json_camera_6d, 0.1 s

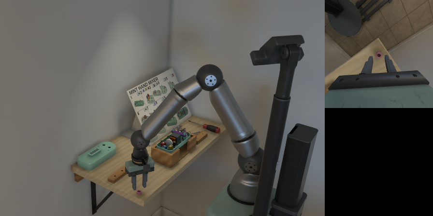R -96 323 1676, -4 89 45, -90 16 -41, 34. Base. Camera 1080, 4 -89 -44
{"arm": {"position": [-0.096, 0.323, 1.676], "rotation": [0.435, 0.419, -0.797, -0.899, 0.158, -0.408], "gripper": 0.034}, "base": [0.000, 0.000, 0.000]}

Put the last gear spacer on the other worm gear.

{"arm": {"position": [-0.097, 0.340, 1.683], "rotation": [0.436, 0.414, -0.799, -0.899, 0.166, -0.404], "gripper": 0.034}, "base": [0.000, 0.000, 0.000]}
